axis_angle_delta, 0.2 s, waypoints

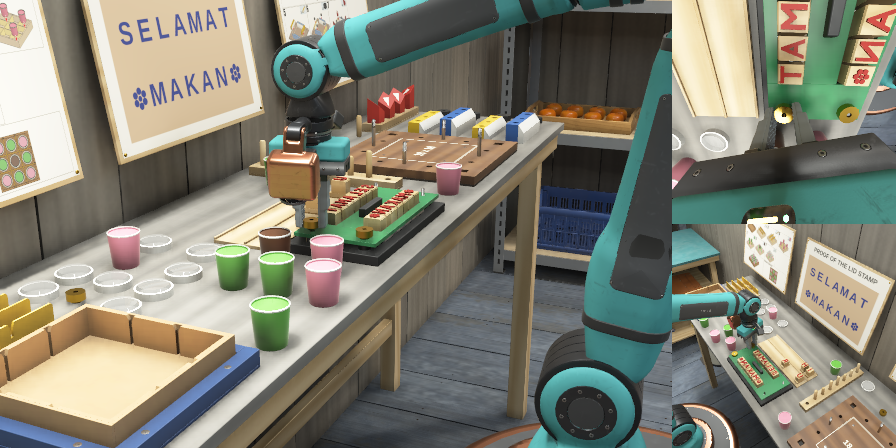R 477 18 51, 0 0 -100, -98 -19 0, 23. Camera -34 1165 455, 36 -88 -31, -93 -38 -1

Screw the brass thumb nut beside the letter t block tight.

position: 0.0 0.1 0.0; rotation: 0.01 -0.01 -1.00 33.5; gripper: 1.5
